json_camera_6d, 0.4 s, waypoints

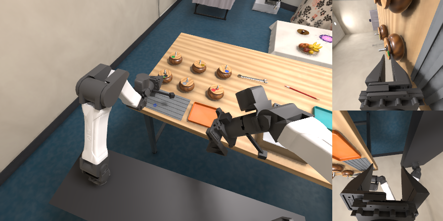R 168 114 544, -61 28 74, -49 59 -64, 75. L -22 -177 834, 26 -63 73, -6 74 67, 16. Camera 1495, 0 -56 -83
{"right": {"position": [0.168, 0.114, 0.544], "rotation": [0.618, 0.753, 0.226, -0.490, 0.594, -0.638], "gripper": 0.075}, "left": {"position": [-0.022, -0.177, 0.834], "rotation": [0.963, 0.218, -0.160, -0.057, 0.742, 0.668], "gripper": 0.016}}

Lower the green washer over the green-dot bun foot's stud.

{"right": {"position": [0.168, 0.115, 0.544], "rotation": [0.618, 0.753, 0.226, -0.490, 0.594, -0.638], "gripper": 0.075}, "left": {"position": [-0.020, -0.182, 0.836], "rotation": [0.963, 0.217, -0.160, -0.056, 0.741, 0.669], "gripper": 0.016}}
